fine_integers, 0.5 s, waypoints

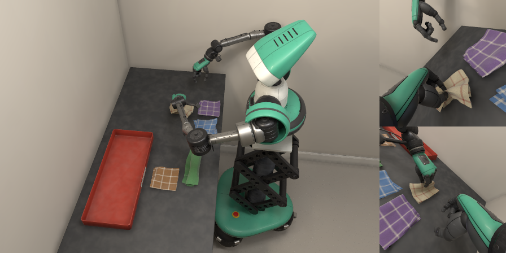R 414 -294 976, -8 12 -99, 90 43 -2, 25, tips 15 19 124, 16 75 125, 6 44 75, -10 40 66, -21 39 59. L 495 -125 894, 16 -17 -97, -9 98 -19, 0, tips 15 -38 123, 17 -56 124, 7 -45 63, -10 -43 56, -22 -42 51. Base. Camera 150 1208 2229, 15 -66 -74, -98 -21 0
41404,-29388,97574,-16082,-25398,-938,2545,1519,1898,12382,1561,7502,12532,579,4385,7464,-979,4008,6572,-2097,3890,5943,49545,-12483,89402,-1569,29772,-2744,0,1517,-3839,12328,1676,-5566,12428,664,-4512,6282,-996,-4270,5634,-2192,-4154,5097,0,0,0

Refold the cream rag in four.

41420,-29376,97597,-16086,-25400,-932,2565,1536,1912,12384,1555,7509,12529,574,4384,7454,-985,3999,6535,-2070,3879,5942,49273,-9300,87200,-1577,29763,-2782,0,1641,-4834,11958,1831,-4524,12028,659,-4502,6327,-1005,-4286,5620,-2160,-4155,5086,-2,9,4
